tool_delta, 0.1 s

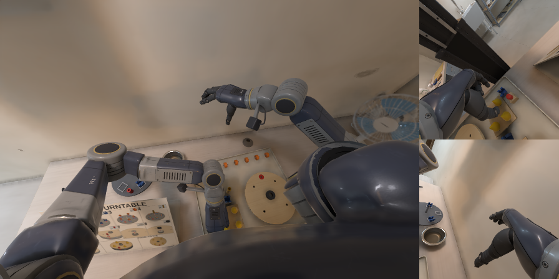R 22 366 355, -35 91 23, -76 -42 49, 96, tips 15 -12 123, 21 106 124, 4 106 125, -13 107 122, -28 104 102. L 14 620 30, 9 100 0, -2 0 100, 36, tips 15 -11 124, 15 -82 126, 6 -43 74, -10 -40 66, -22 -40 60. Base. Head -17 57. Camera 786, 0 84 54, 100 0 0

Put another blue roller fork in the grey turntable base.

R500500500t500500500r500500500 L499476515503503538501t500500500i500500500m500500500l500500500
